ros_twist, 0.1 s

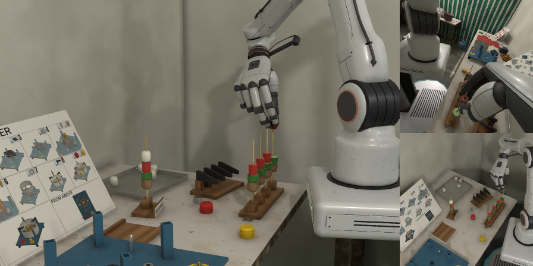R 276 -287 222, -27 10 -96, 31 95 1, 15, tips 21 48 177, 34 84 178, 9 84 178, -14 58 87, -31 57 78. Base. Camera 278 1291 522, 13 -97 -21, -99 -13 0

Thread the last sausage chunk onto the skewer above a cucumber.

twist: {linear: {x: 0.005, y: 0.005, z: -0.170}, angular: {x: 0.00, y: 0.00, z: 0.00}}
gripper: {position: 0.000}
thumb: {thumb_x: 0.000, thumb_y: 0.000, thumb_z: 0.000}
index: {index_x: 0.000, index_y: 0.000, index_z: 0.000}
middle: {middle_x: 0.000, middle_y: 0.000, middle_z: 0.000}
ring: {ring_x: 0.000, ring_y: 0.000, ring_z: 0.000}
little: {little_x: 0.000, little_y: 0.000, little_z: 0.000}
cmd_vel: {linear: {x: 0.000, y: 0.000}, angular: {z: 0.00}}
